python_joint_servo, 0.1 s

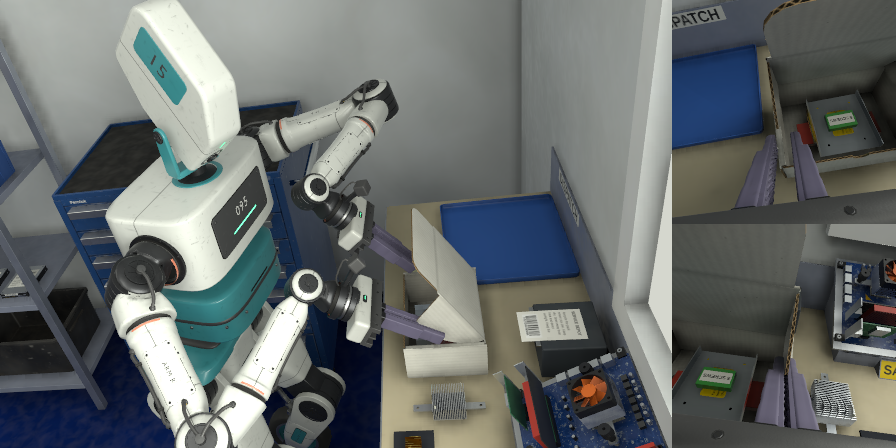R joints 55 40 -62 129 -160 79 60, 545 -91 103, 82 22 -52, 26 -96 0, 2. L joints 105 22 -98 127 -117 101 117, 452 86 119, 65 16 -74, 23 -97 -1, 18. Torso joints 309. Base. Camera 782 -881 946, -37 74 -57, 93 33 -17
right.servo_j([0.953, 0.694, -1.077, 2.246, -2.801, 1.381, 1.040])
right.gripper.move(0.002)
left.servo_j([1.836, 0.376, -1.702, 2.223, -2.043, 1.756, 2.039])
left.gripper.move(0.018)
torso.move(0.309)
base.move(0.000, 0.000, 0.000)

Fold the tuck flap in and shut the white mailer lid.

right.servo_j([0.952, 0.695, -1.078, 2.248, -2.806, 1.381, 1.043])
right.gripper.move(0.000)
left.servo_j([1.906, 0.432, -1.622, 2.277, -1.914, 1.724, 1.901])
